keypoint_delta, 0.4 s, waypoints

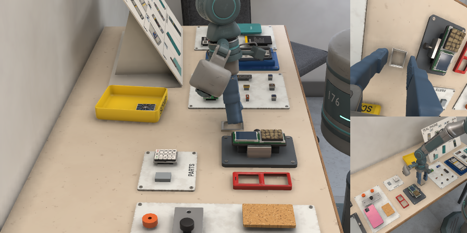R 109 613 1112, 14 98 -14, -8 -13 -99, 47. Camera 652, -2 48 88, 100 3 0

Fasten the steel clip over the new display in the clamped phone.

R500521501
